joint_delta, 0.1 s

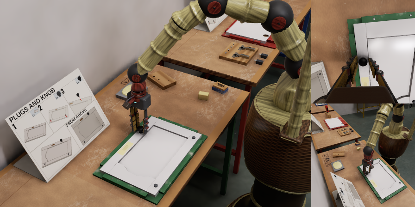R joints -29 34 33 76 1 37 118, 584 305 57, -1 1 -100, -100 1 1, 38. Torso joints 235. Base. Camera -229 1390 1189, 45 -67 -60, -83 -55 -1

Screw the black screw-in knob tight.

R500501500498497505218500
